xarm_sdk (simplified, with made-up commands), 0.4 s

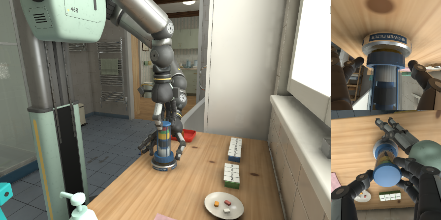R 517 -91 158, 1 1 -100, 0 100 1, 44, tips 0 -29 143, 23 22 145, 0 33 146, -23 23 145. L 517 -83 43, 2 -70 -71, 100 3 0, 84, tips 0 52 145, 23 -92 138, 0 -49 147, -23 -91 139. Base. Camera 773 -702 385, -36 90 -25, 93 38 0
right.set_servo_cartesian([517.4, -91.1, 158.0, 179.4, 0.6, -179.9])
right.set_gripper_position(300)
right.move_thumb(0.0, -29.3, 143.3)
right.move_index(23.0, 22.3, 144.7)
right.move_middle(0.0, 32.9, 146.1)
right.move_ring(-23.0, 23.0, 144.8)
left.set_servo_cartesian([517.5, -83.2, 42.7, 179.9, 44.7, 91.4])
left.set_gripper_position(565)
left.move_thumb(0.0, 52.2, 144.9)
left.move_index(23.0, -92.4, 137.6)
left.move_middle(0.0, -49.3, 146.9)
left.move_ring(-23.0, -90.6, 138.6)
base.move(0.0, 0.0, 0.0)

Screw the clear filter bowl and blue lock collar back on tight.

right.set_servo_cartesian([514.9, -91.3, 147.9, 179.8, 0.2, -179.9])
right.set_gripper_position(200)
right.move_thumb(0.0, 6.9, 126.9)
right.move_index(23.0, 7.6, 140.7)
right.move_middle(0.0, 7.1, 139.4)
right.move_ring(-23.0, 6.8, 140.0)
left.set_servo_cartesian([515.3, -88.0, 43.9, 179.5, 45.3, 135.8])
left.set_gripper_position(563)
left.move_thumb(0.0, 51.6, 144.9)
left.move_index(23.0, -103.3, 127.9)
left.move_middle(0.0, -50.2, 146.8)
left.move_ring(-23.0, -102.2, 129.4)
